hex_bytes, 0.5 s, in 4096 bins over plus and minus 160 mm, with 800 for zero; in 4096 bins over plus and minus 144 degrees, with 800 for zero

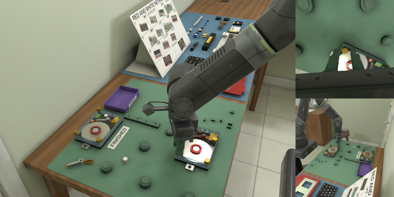R 80 561 526, 0 100 0, -11 0 99, 25. Base. Camera 616, -1 59 81, 100 2 0

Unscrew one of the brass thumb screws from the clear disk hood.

8017FF878800800800FF0800800800
